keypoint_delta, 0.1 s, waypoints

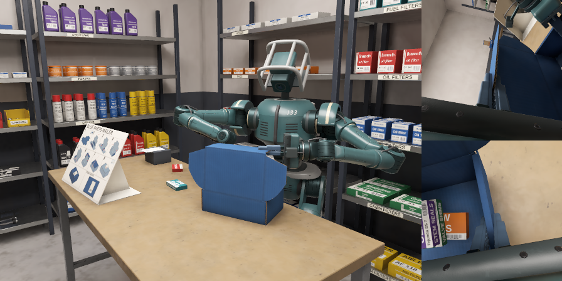R 14 448 1245, -22 91 -36, -86 0 52, 9. L 170 262 1109, -99 -1 11, -1 100 -3, 2. Base. Camera 1303, 0 20 98, 100 1 0

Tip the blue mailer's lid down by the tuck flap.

R498499498496502508511502499 L499505499499495501499504501 B500500500
